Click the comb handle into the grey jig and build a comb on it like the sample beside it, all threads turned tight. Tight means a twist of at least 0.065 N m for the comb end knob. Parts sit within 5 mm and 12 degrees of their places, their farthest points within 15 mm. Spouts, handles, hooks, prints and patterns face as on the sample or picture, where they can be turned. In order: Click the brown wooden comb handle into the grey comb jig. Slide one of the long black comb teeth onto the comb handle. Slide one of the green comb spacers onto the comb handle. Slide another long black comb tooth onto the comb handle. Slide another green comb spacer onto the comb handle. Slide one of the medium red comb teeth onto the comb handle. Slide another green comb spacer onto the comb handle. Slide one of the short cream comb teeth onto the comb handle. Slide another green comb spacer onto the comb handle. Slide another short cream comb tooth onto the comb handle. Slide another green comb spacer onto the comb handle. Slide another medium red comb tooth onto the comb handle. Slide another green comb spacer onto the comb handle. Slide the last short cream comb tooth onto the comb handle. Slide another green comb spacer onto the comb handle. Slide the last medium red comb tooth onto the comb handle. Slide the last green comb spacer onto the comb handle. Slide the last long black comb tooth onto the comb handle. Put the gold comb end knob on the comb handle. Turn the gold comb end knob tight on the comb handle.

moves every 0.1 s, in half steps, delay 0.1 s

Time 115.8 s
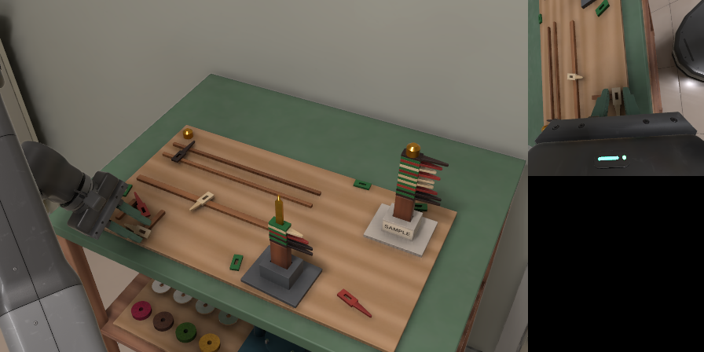C541 R436699448560579511456545423027e412574396

hold
hold
R502484499
R502470499
R501466497
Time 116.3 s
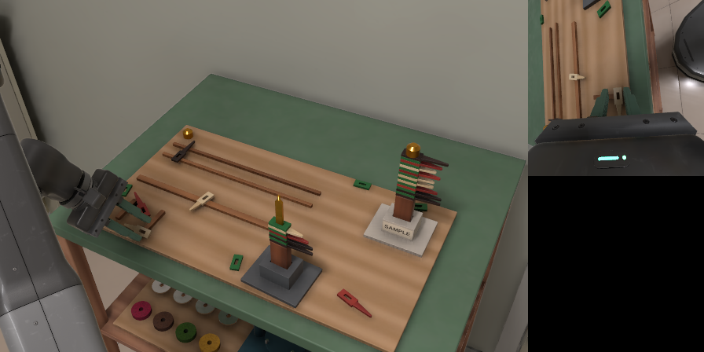C541 R436696448560579511456545423027e413572394

R501470497
R501482497
hold
hold
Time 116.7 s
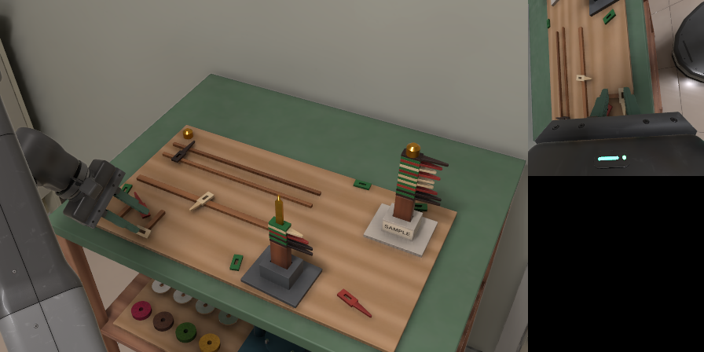C541 R436692448560579511456545423027e414570392

hold
R501516497
R499530498
R500532500
R502524499
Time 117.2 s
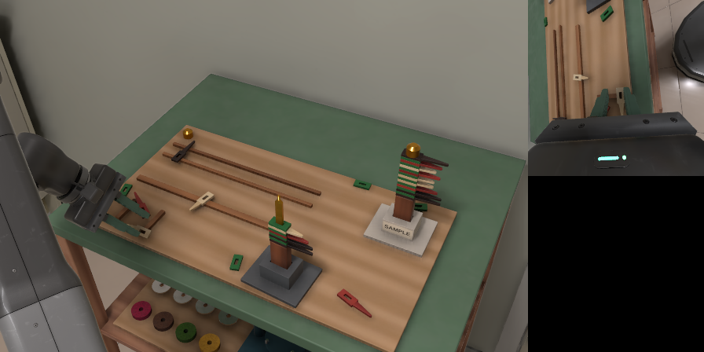C541 R436696448560579511456545423027e413573395

R501514497
R501504497
hold
R501498497500500500473
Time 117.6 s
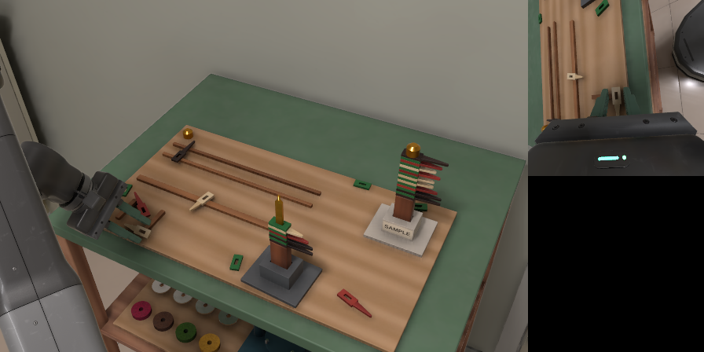C541 R436699448560579511456545423027e412574396

hold
hold
hold
hold
hold
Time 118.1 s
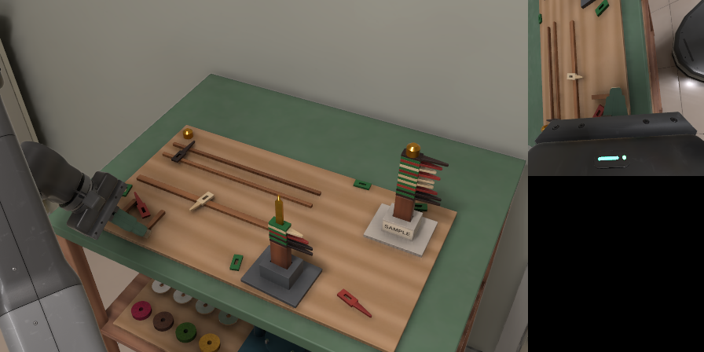C541 R436699447561579511456545423000e412574396

hold
hold
R502500499500500500527
hold
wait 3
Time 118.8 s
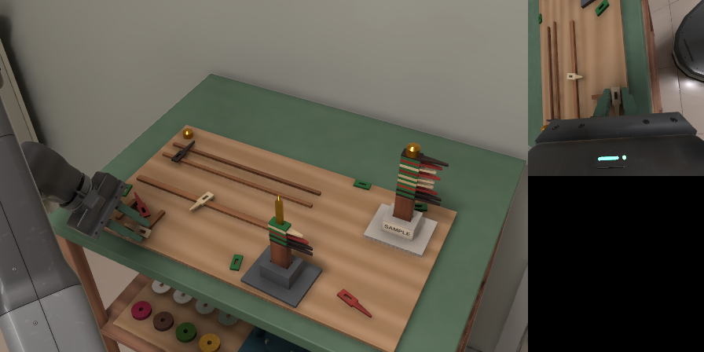C541 R436699448561579511456545422027e412575396

hold
hold
hold
R501484497
R501468497
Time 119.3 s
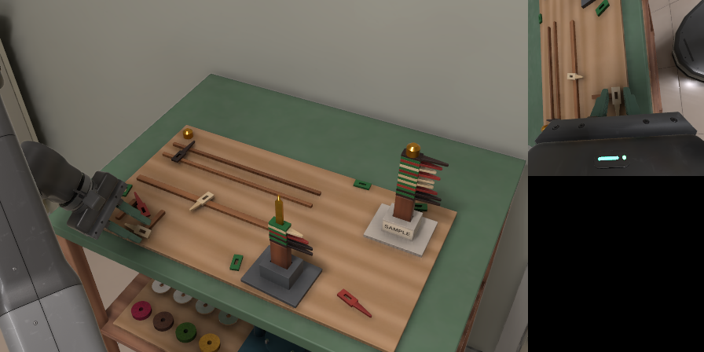C541 R436698448561579511456545422027e412574395

R501466497
R501472497
R502482499
hold
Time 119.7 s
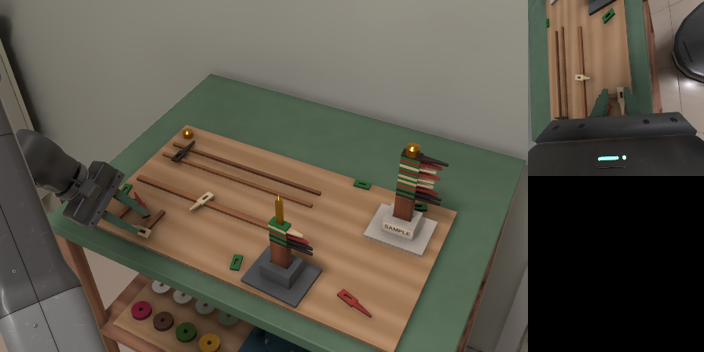C541 R436692448560579511456545422027e414570392

hold
hold
R502504499497496512500
R501510502492492530500
R501512502487490545500
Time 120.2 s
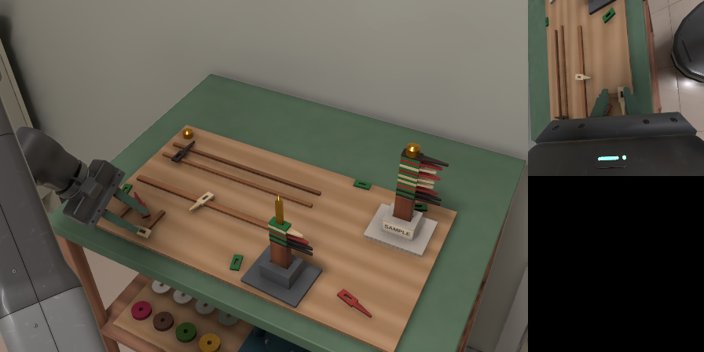C541 R436693448555583511454540421027e417569391

R499514503485488555500
R496512502486490557500
R495510502487494554500
R495510502490496542500
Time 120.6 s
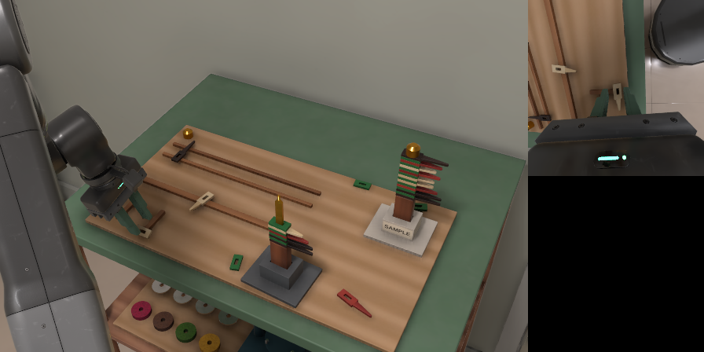C541 R435696449517598504450512414027e429565391

R498512501494498527500
R499516498497498512500
R501516497
R498510496
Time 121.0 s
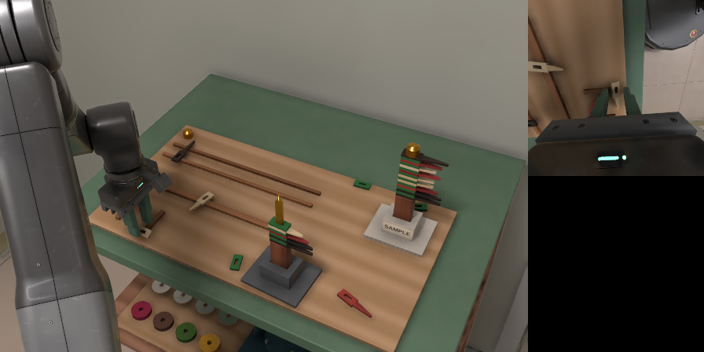C541 R435699449500600500450500413027e432567394

R496504495
R493500494
R490498493
R488498492
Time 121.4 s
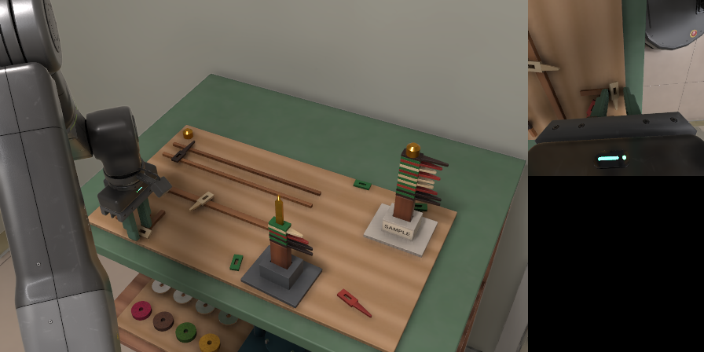C541 R434701449500600500450500413027e431567394

R487498491
R492498493
R497496497
R497492508
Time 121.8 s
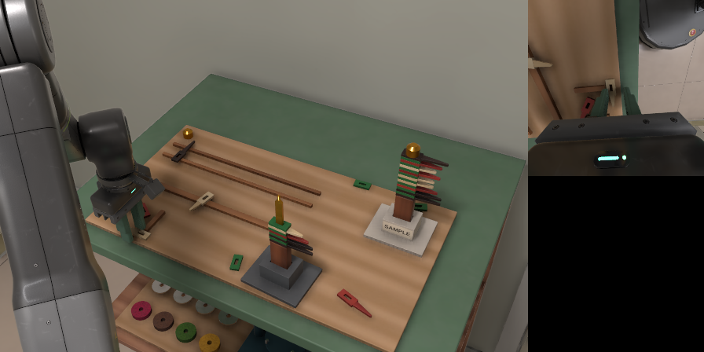C541 R431700448500600500450500413027e430567393

R498488516
R500490511
hold
hold
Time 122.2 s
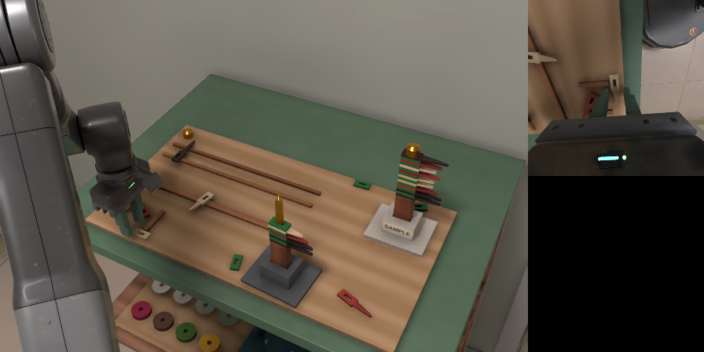C541 R431699450500600500450500413027e430567394

hold
R500514500
R500526500500500500473
R500520500
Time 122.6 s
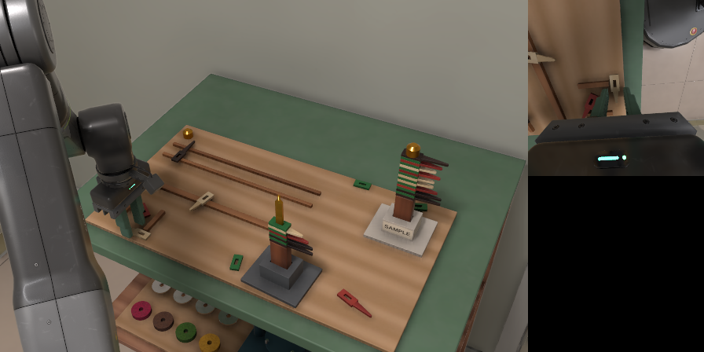C541 R431702450500600500450500413027e429569396

hold
hold
hold
hold
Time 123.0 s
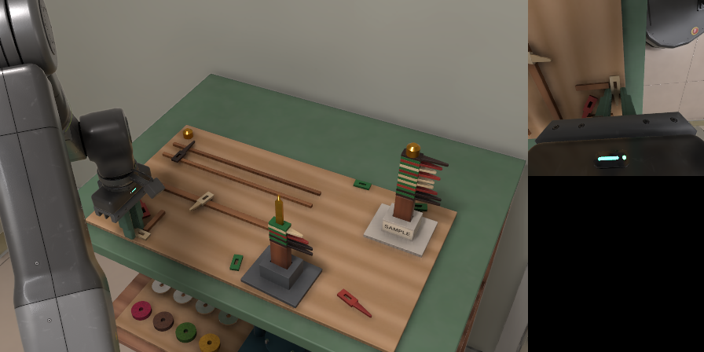C541 R431703451500600500450500413016e429569396

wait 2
R506470495
R518442492500506500500
R540432482500530500500
R557436475500556500500
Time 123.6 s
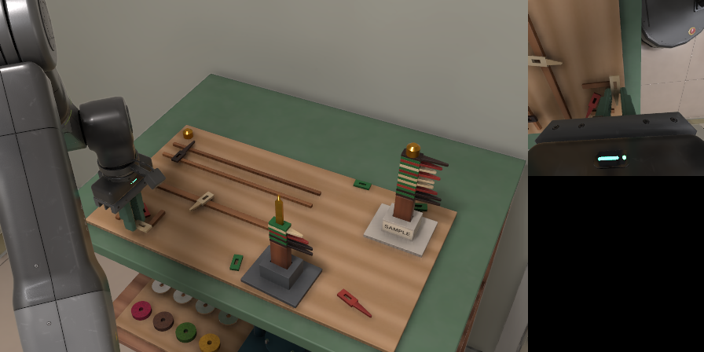C541 R435693449500600500442500419015e433563389

R558444474500570500500
R555454475500576500500
R551460477500576500500
R549460478500576500500
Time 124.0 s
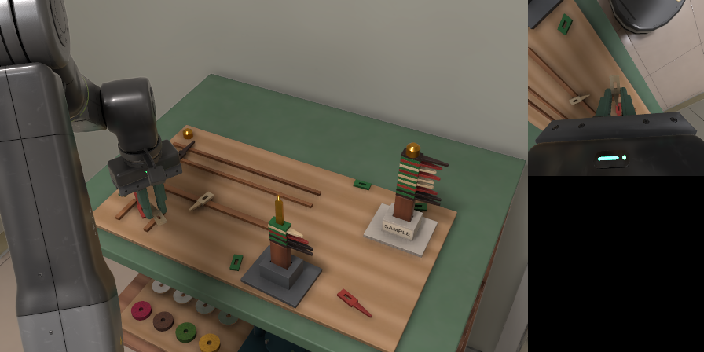C541 R447682444500600500407500462015e440557380

R548460476500578500500
R548460476499578498500
R549460478499576498500
R549460478500576500500
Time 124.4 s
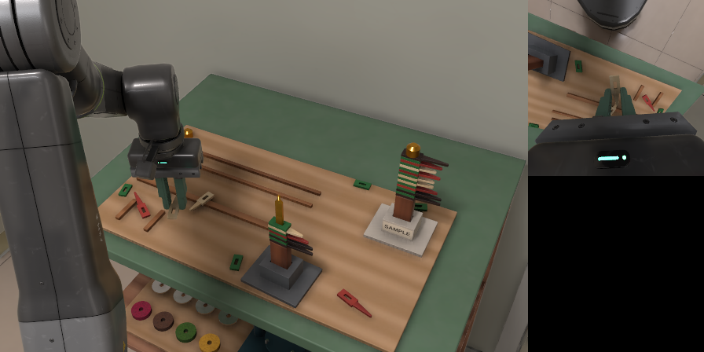C541 R458673439500600500402500520015e445553371

R549460478500576500500
R549460478500578500500
R549460478500578500500
R549460478500576500500
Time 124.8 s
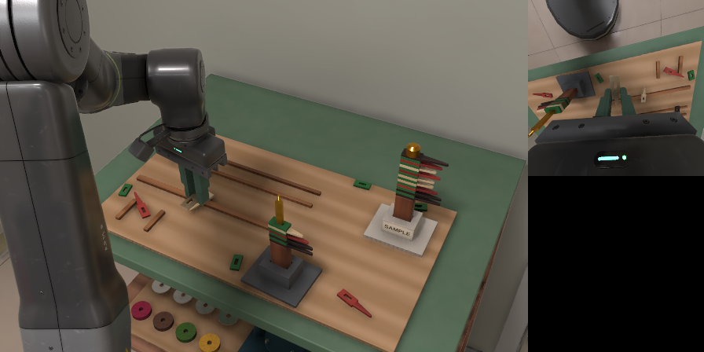C541 R469665434500600500431499572015e449550363

R549460478500576500500
R548460476500576500500
R550462475499578498500
R551464477499578498500
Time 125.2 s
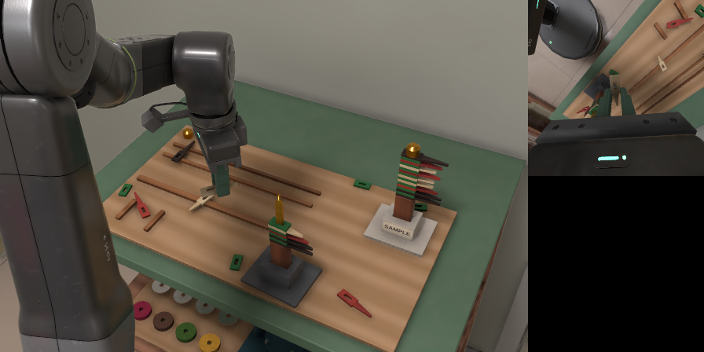C541 R480656429500600500483499598015e452548356

R553470476500576500500
R557474475500576500500
R566484470500570500500
R571494468500560500500
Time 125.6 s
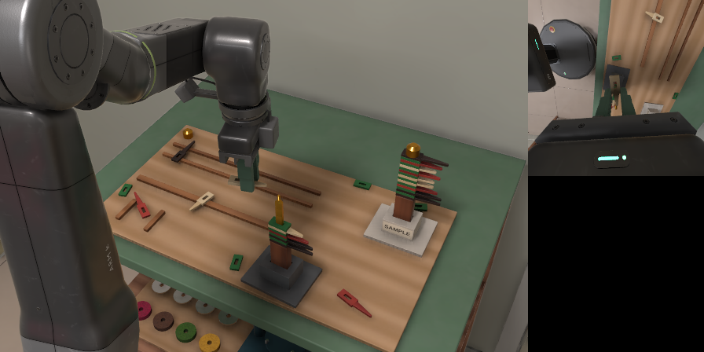C541 R493651424500600501539500592015e454547352

R564506471500538500500
R549514478499514498500
R527512488
R506504495499500498500
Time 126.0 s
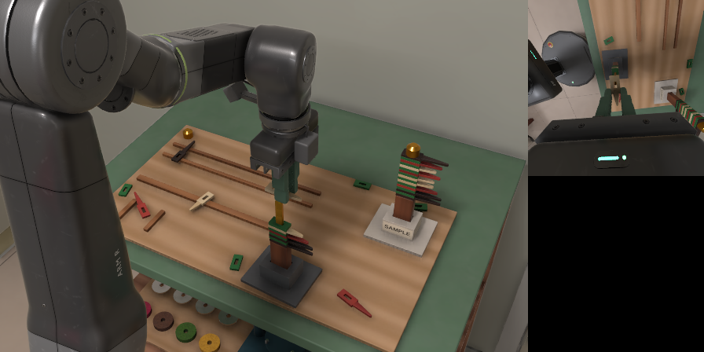C541 R504653419500600500554500584015e458548353

R497500499500500500500
hold
hold
hold
R498502501
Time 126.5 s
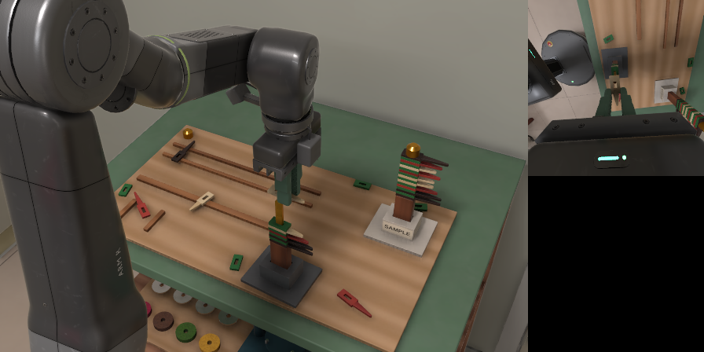C541 R504653419500600500554500584015e458548353

R498506501
R497508499
R499508498
R499508498
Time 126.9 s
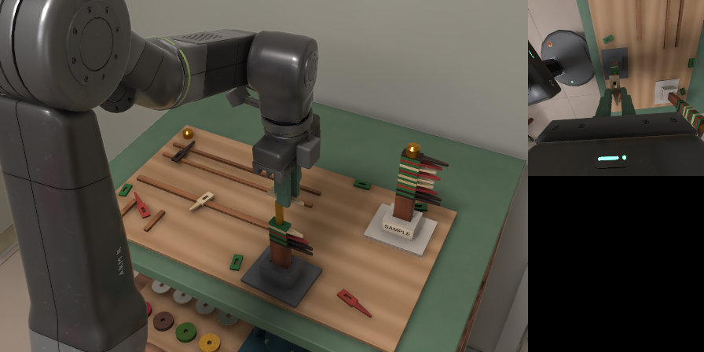C541 R504655419500600500554500584015e458548354

R499508498
R499508498
R499508498
R499508498
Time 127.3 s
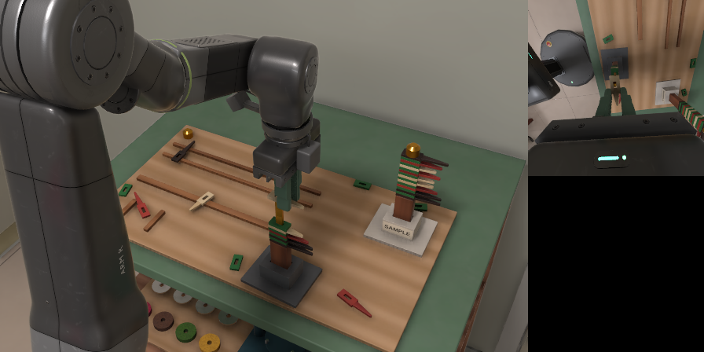C541 R504656419500600500554500584015e458548355

R499508498
R500508500
hold
hold
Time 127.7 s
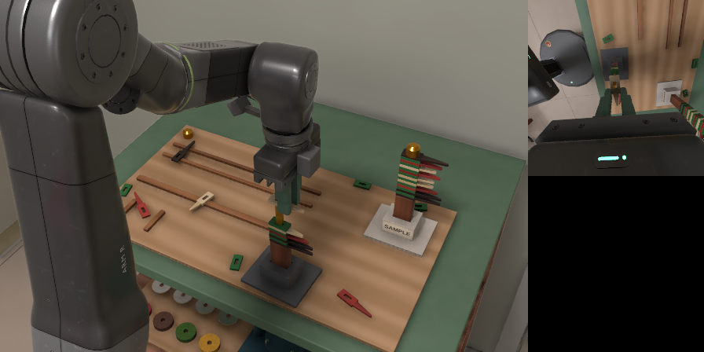C541 R504658419500600500554500584015e459549356

hold
R499500498
R499504498
R499524498
R500546500
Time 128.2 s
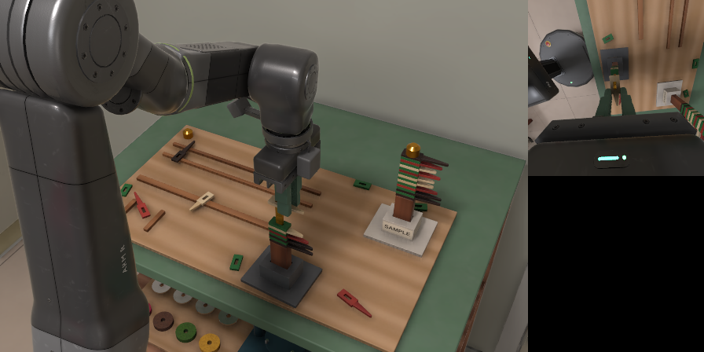C541 R504661419500600500554500584015e459549357

R500548500
R499538498500500500510
R499520498500500500509
hold
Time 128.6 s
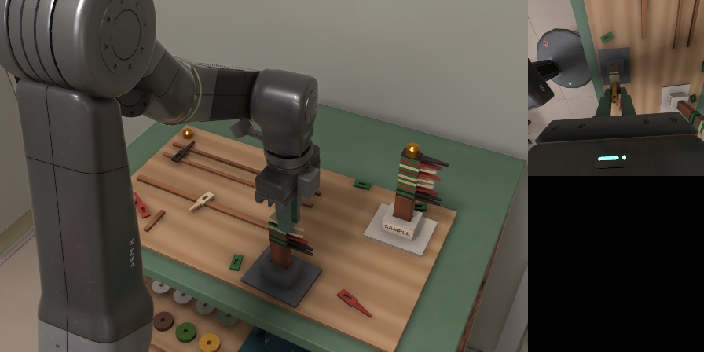C541 R504669419499600500554500584016e462551363

hold
hold
hold
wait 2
R496498500
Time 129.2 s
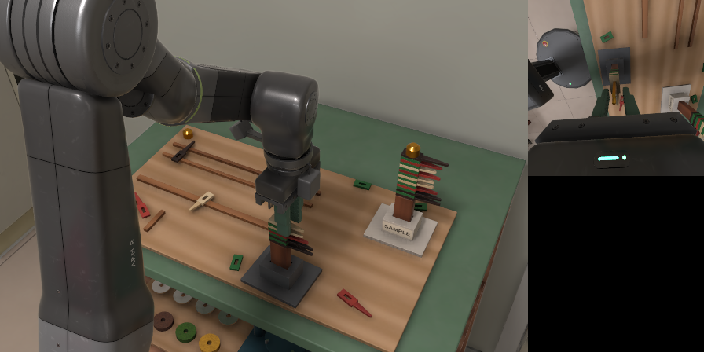C541 R504669419500600500554500584024e462551362

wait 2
R499500498
hold
R499494498
R499468498
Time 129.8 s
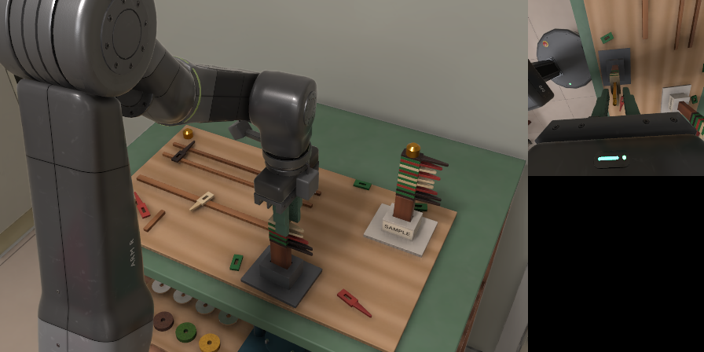C541 R503669419500600500554500584024e461550362

R504438498
R520418495
R543416489501498502500
R578442487502494504500
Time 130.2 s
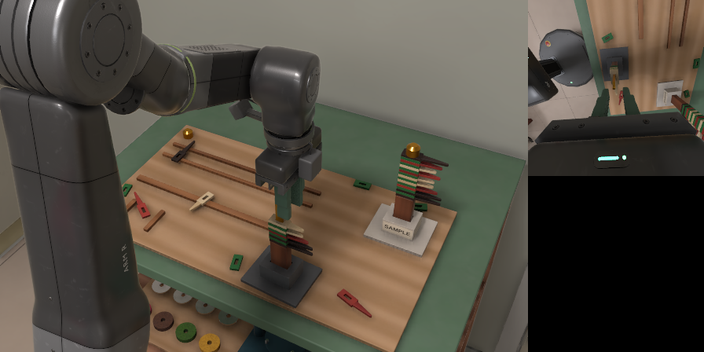C541 R507655419499600500554500584024e459548354

R605472490503490503500
R618486504502490505500
R615486523502488505500
R605484549502488505500
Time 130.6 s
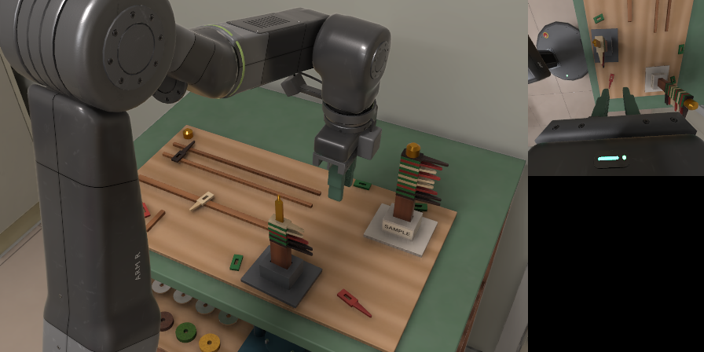C541 R530648418495600502548500588024e472552362

R590482569502488505500
R578484586504488505500
R571484595504488505500
R567484599503488507500
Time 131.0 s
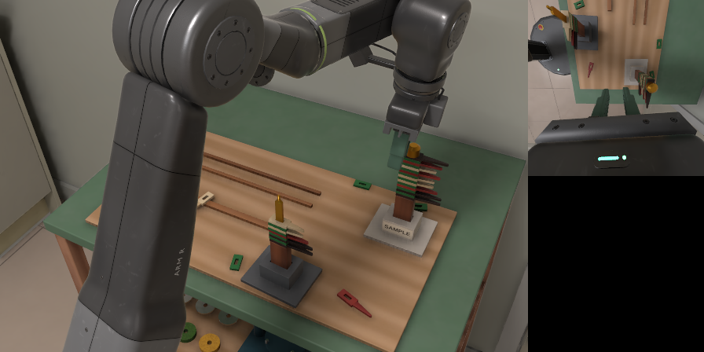C541 R550644435490599504539500592024e488564378

R564490598503488507500
R559516592504488505500
R551546580504488505500
R533580553503488507500
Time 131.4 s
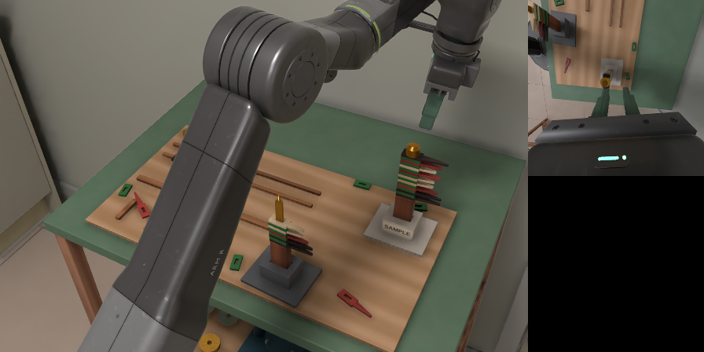C541 R564646456484599504530501595024e503587396

R514606527503488507500
R501616506504488505500
R496618500502490505500
R496618500502492505500
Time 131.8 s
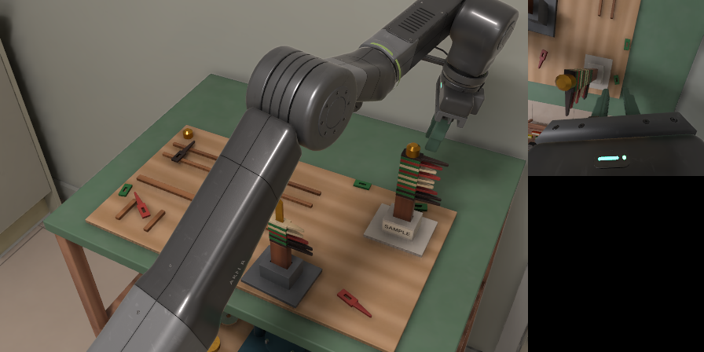C541 R567670461479598504521500598024e509598401

R497614499502492504500
R497590497
R497562499
R497530499
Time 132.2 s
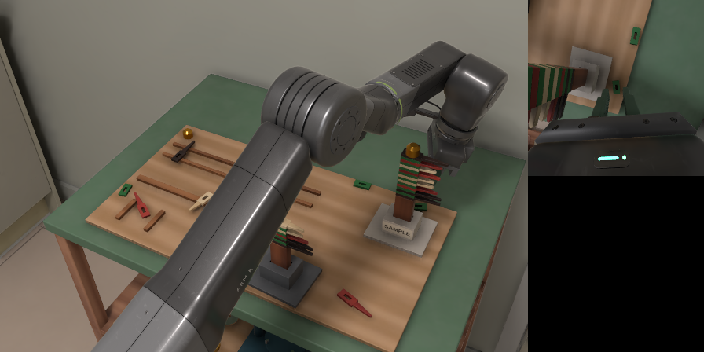C541 R567693461476597504517500599024e512606404

R497508499
hold
hold
hold
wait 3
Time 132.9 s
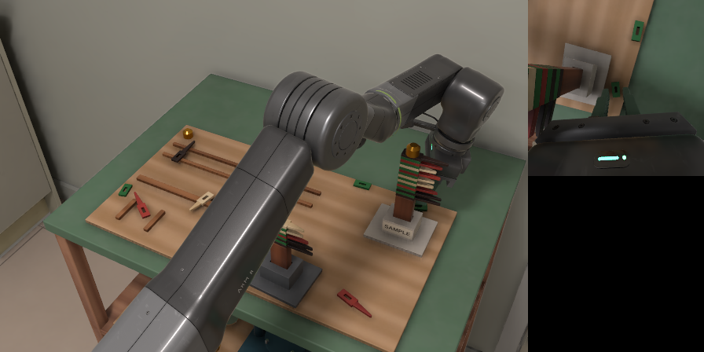C541 R567695461476597504517500599024e512607404

hold
R497512497
R498528496
R499532498
R499524498
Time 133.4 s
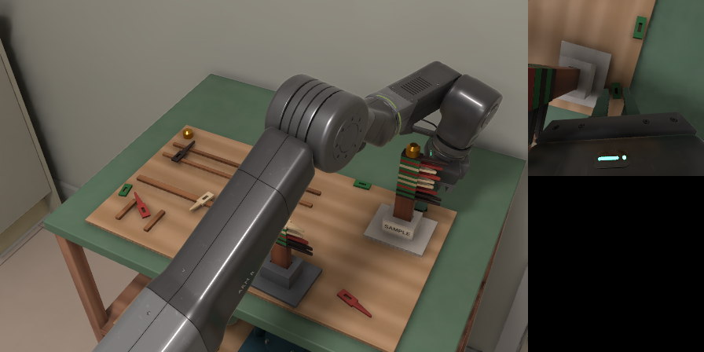C541 R567700461476597504517500599024e513609405

R497512497
hold
hold
R498496501500498500476
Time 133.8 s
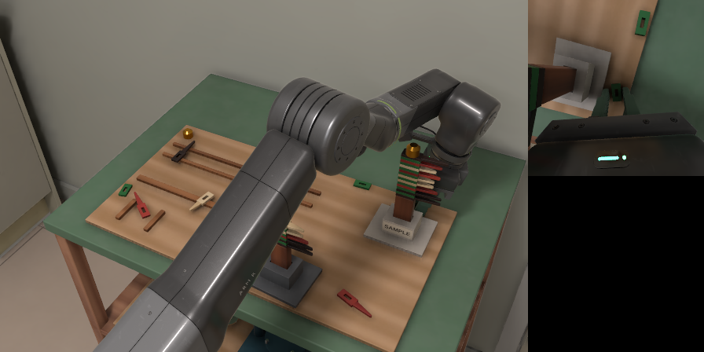C541 R567702461476597504517500599024e513609405

hold
R497498499
hold
hold
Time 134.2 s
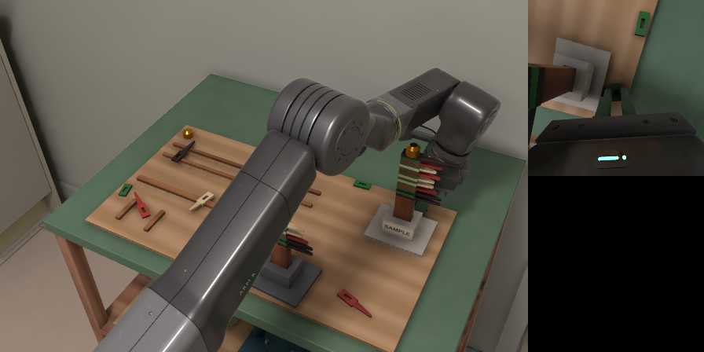C541 R567702461476597504516500599016e513610405

hold
R499466498
R499430498500502500500
R497396499500504500500
R497380499500508500500
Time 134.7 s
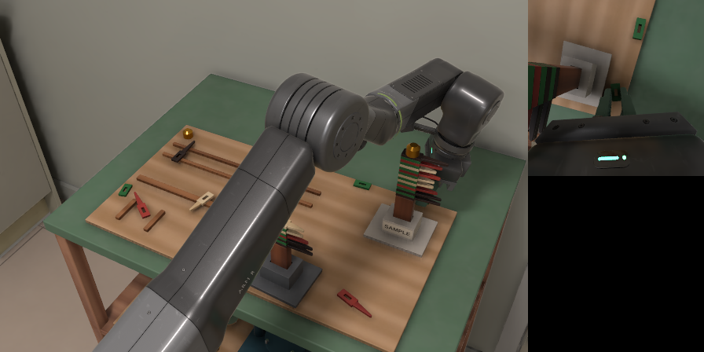C541 R567692461476597504517500599016e511604403

R497372499500510500500
R497372499500512500500
R495372498500514500500
R486376493500514500500
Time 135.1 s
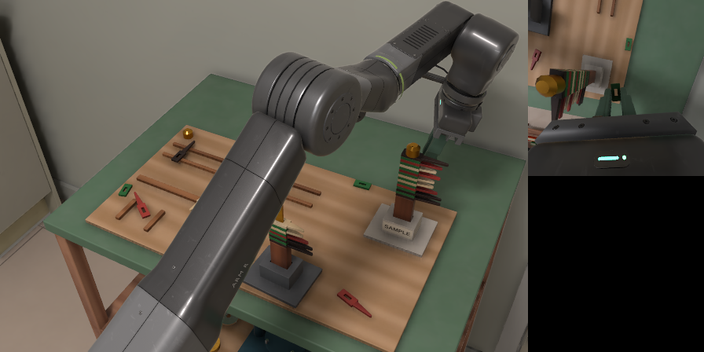C541 R567664461477597506525500597016e508595399

R462390478500512500500
R433412462500512500500
R408444447500514500500
R395474438500514500500
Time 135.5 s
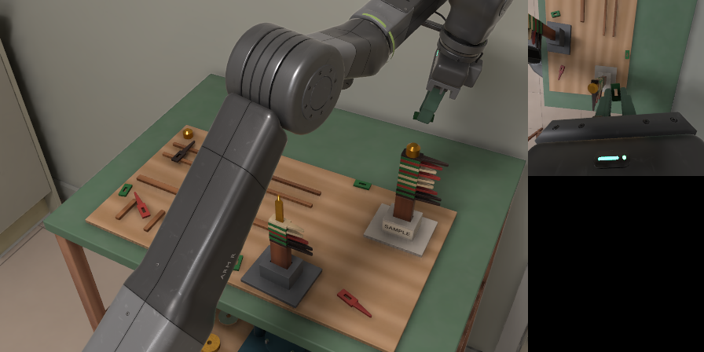C541 R557642455478597509535500594016e496575388

R392492435500512500500
R391496433498512501500
R389498434499514503500
R392498435501514502500
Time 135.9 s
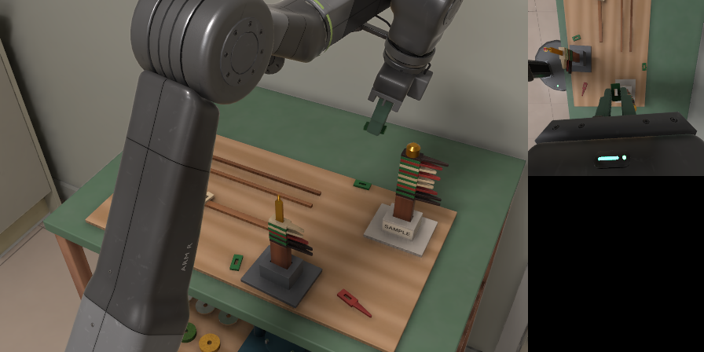C541 R533641441479597511545500590016e478557371

R398506439500512500500
R404518442498510501500
R414530451498508501500
R427536456500506500500
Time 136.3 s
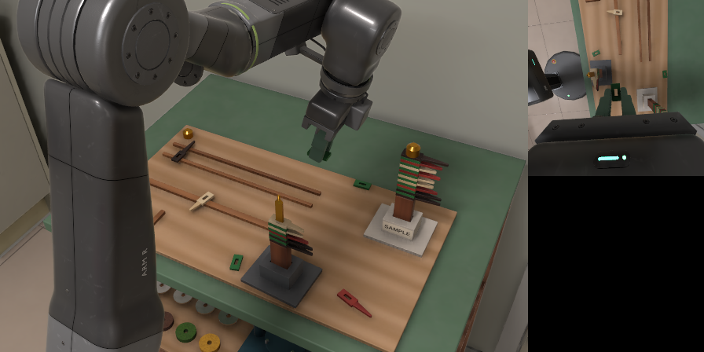C541 R511643428479597513553500585016e464549357

R444538464
R460536474
R479524488
hold
